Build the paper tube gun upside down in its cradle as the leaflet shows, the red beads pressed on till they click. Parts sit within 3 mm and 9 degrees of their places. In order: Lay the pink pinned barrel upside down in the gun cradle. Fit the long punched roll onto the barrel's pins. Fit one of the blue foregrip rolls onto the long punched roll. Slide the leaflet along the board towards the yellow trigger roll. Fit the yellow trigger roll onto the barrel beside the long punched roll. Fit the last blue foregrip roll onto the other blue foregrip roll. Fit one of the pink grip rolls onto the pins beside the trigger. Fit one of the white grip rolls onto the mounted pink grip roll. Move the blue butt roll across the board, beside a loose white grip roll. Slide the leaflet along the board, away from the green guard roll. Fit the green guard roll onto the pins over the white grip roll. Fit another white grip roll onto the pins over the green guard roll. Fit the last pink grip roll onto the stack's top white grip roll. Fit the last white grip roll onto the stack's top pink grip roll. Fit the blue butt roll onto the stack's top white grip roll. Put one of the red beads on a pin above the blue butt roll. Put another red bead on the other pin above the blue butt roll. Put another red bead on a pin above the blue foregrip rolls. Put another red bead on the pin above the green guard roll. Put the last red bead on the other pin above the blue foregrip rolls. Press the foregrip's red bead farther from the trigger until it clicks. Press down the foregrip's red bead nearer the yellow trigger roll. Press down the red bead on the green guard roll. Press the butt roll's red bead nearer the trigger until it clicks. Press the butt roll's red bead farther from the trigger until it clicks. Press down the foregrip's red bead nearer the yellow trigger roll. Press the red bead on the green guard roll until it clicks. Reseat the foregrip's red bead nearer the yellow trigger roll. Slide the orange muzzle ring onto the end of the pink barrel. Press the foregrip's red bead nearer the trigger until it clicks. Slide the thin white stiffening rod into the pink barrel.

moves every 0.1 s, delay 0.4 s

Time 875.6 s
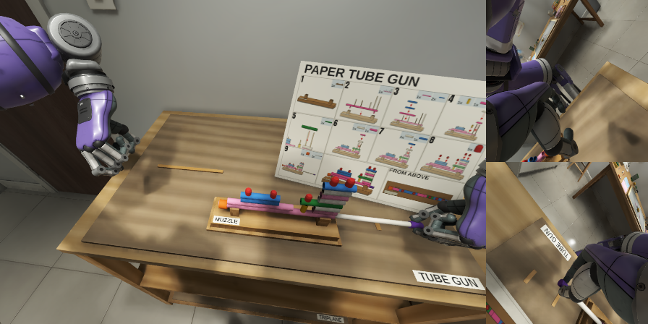C546 R588590294470587539488537408001t515536625i516559625m507545563r490543556e610515230 L439572320537593504510492599020t516477606i517429607m506456574r490459566e386526284 E528546

R494500500
R494500500
R494500501
R494500501
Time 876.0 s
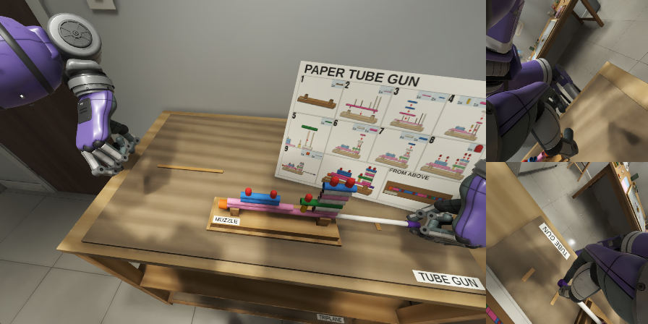C546 R587590294470587539488537408001t515536625i516559625m507545563r490543556e610515231 L439572320537593504510492599020t516477606i517429607m506456574r490459566e386526284 E528546

R495500501
hold
hold
hold
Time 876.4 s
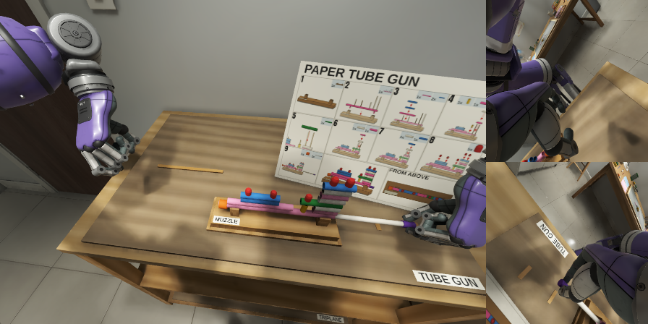C546 R584590294470587539488537408001t515536625i516559625m507545563r490543556e610515231 L439572320537593504510492599020t516477606i517429607m506456574r490459566e386526284 E528546

R489500501
R476500503e495494508
R467500504
R463500505
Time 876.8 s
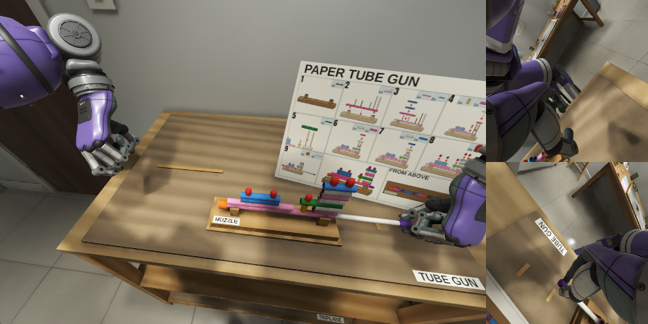C546 R583590294470587539488537408001t515536625i516559625m507545563r490543556e610515232 L439572320537593504510492599020t516477606i517429607m506456574r490459566e386526284 E528546

R463500505
R462500505
R464500505
R467500504
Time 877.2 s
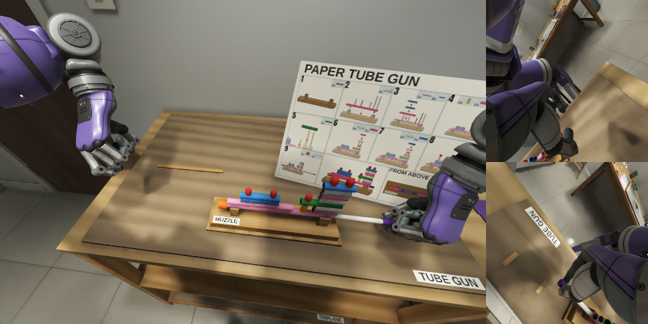C546 R573590295470587539488537408001t515536625i516559625m507545563r490543556e608513235 L439572320537593504510492599020t516477606i517429607m506456574r490459566e386526284 E528546

R473500503
R480500502
R489500501e495497506
hold
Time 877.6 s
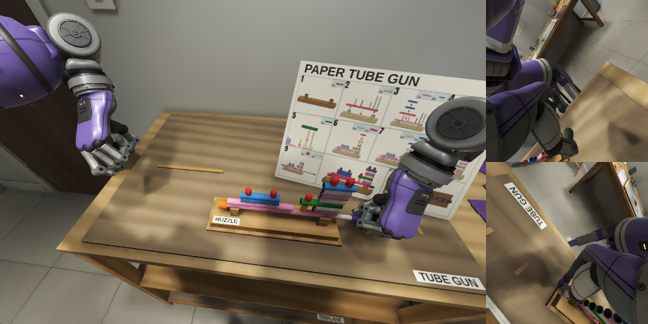C546 R558590297470587539488537408001t515536625i516559625m507545563r490543556e604513241 L439572320537593504510492599020t516477606i517429607m506456574r490459566e386526284 E528546

hold
hold
Rt501510497i502490497
Rt500503499i500497499
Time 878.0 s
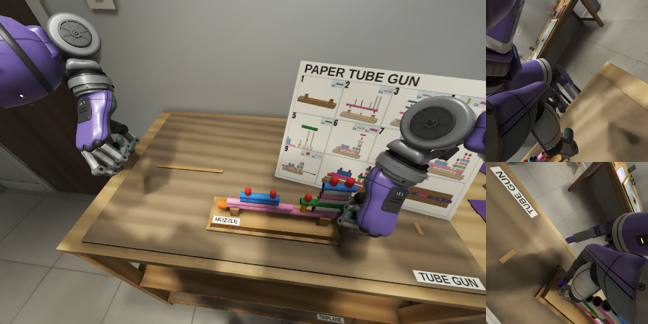C546 R551590298470587539488537408001t515536625i516559625m507545563r490543556e601512246 L439572320537593504510492599020t516477606i517429607m506456574r490459566e385526284 E528546

Rt500499500i500501500
Rt500499500
Rt500498500i500502500
Rt500498500i499502500
Rt500494500i499505500m500500502r500499502
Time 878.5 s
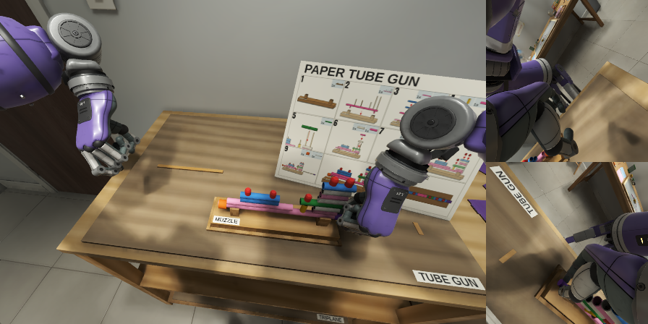C546 R551590298470587539488537408002t515536625i516559626m507545563r490543556e601512246 L439572320537593504510492599020t516477606i517429607m506456574r490459566e386526284 E528546

Rt500492500i499507500r500499505
Rm500499507r500498506
Rm500499504r500499506
Rm500498505r500499505
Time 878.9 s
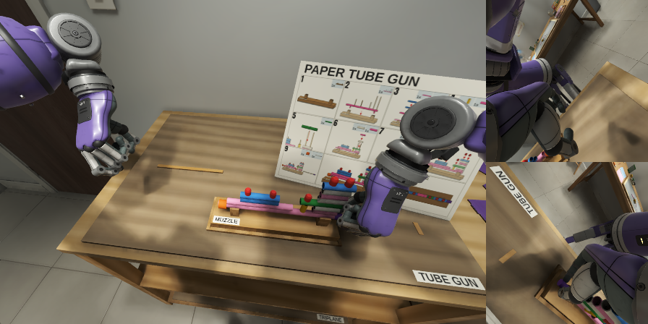C546 R551590298469587539488537408005t515533625i516562626m507545563r490543556e601512246 L439572320537593504510492599020t516477606i517429607m506456574r490459566e386526284 E528546

Rm500499504
R501499500
R506494497
R512487494m500501502
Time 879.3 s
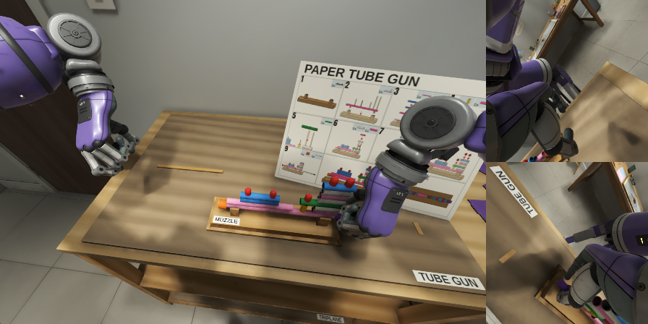C546 R551590298470587539488537408016t515526625i515569626m507544569r490541563e601512246 L439572320537593504510492599020t516477606i517429607m506456574r490459566e386526284 E528546

R520480490
R527474487
R532470485
R534469484
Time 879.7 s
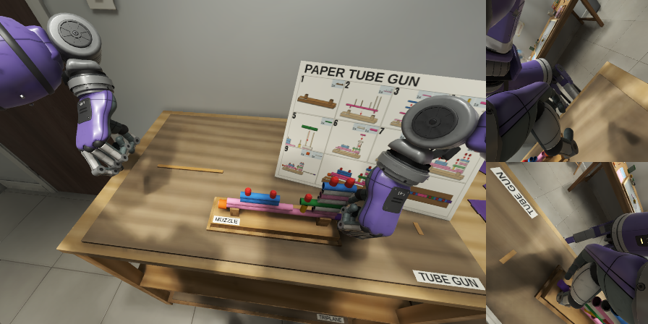C546 R552589298470587539488537408016t515525625i515569626m507542572r490540566e601511245 L439572320537593504510492599020t516477606i517429607m506456574r490459566e386526284 E528546

R531471485e509490472
R528474488e506491477
R522480491e504494483
R517485493e503496487
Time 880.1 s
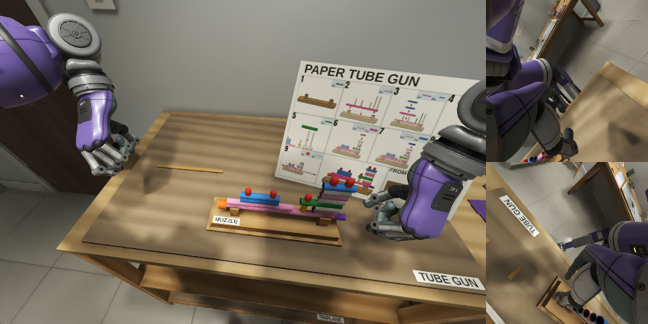C546 R562579293469587539488537408016t515525625i515569626m507543574r490540566e606508235 L439572320537593504510492599020t516477606i517429607m506456574r490459566e386526284 E528546

R509492496
hold
hold
hold
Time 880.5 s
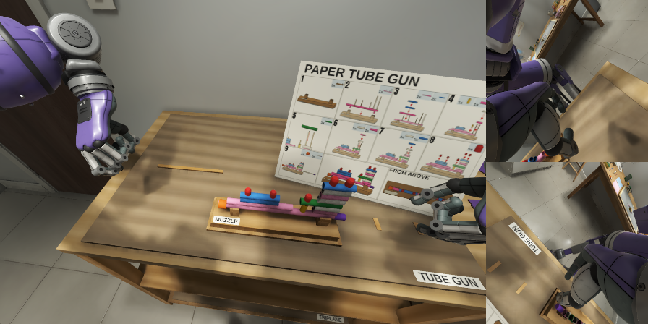C546 R573568288469587539488537408016t515525625i515569626m507543574r490540566e609504225 L439572320537593504510492599020t516477606i517429607m506456574r490459566e386526284 E528546

hold
hold
hold
hold
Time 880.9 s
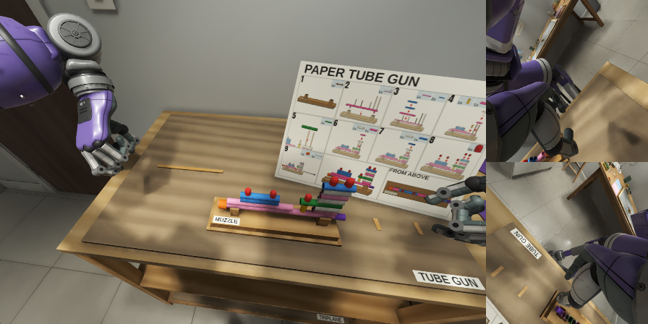C546 R576566287469587539488537408016t515525625i515569626m507543574r490540566e610504223 L439572320537593504510492599020t516477606i517429607m506456574r490459566e386526284 E528546

hold
hold
hold
hold
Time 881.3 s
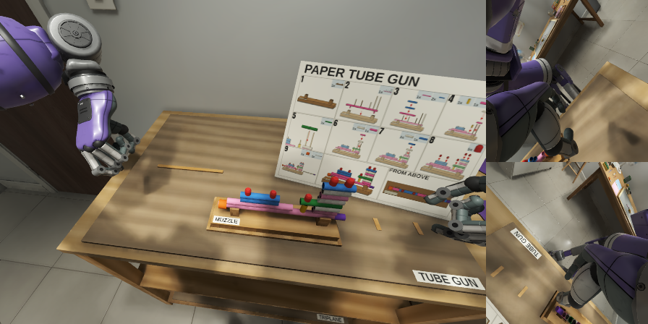C546 R576566287470587539488537408016t515525625i515569626m507543574r490540566e610504223 L439572320537593504510492599020t516477606i517429607m506456574r490459566e386526284 E528546

hold
hold
hold
hold
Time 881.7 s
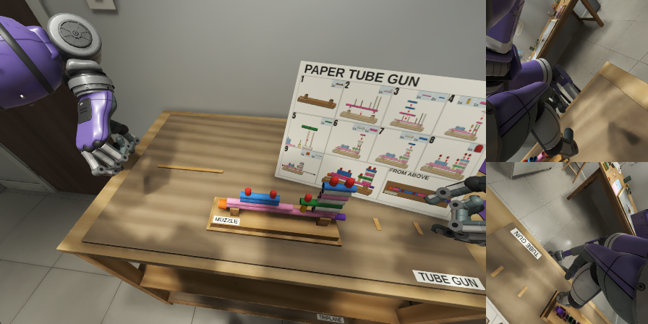C546 R576566287470587539488537408016t515525625i515569626m507543574r490540566e610504223 L439572320537593504510492599020t516477606i517429607m506456574r490459566e386526284 E528546

done
